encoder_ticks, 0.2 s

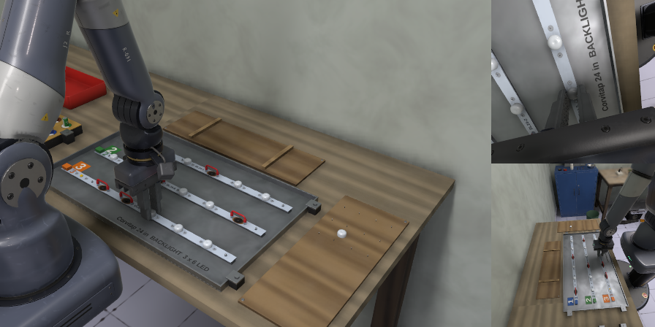R joints -4 37 125 1 17 -86, 329 20 16, 0 0 -100, -100 1 0, 15. Torso joints 533. Base. Camera -195 -599 640, 67 50 -55, 60 -80 1
2003,2473,3474,2055,2244,1072,15,533,0,0,2048

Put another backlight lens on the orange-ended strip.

2003,2473,3474,2054,2243,1073,30,533,0,0,2048
